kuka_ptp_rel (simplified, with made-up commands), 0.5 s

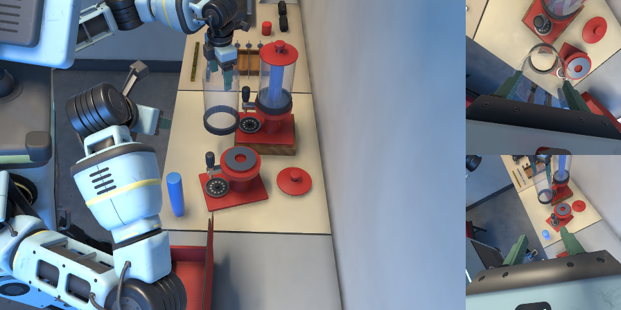R joints 108 46 -43 132 -77 88 34, 331 -108 496, 37 57 -73, 84 -54 0, 65. L joints 109 30 -79 76 -89 104 58, 554 192 329, 0 0 -100, 18 -98 0, 81. Torso joints 489. Base. Camera 330 -752 1106, 17 63 -76, 97 -26 1

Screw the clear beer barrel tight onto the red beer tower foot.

R: PTP_REL {A1 0.02, A2 -0.07, A3 -0.03, A4 -0.07, A5 -0.04, A6 0.02, A7 -0.02}
L: PTP_REL {A1 5.47, A2 -17.74, A3 -5.14, A4 -15.90, A5 4.57, A6 -1.98, A7 21.09}
L: GRIP(86.2)
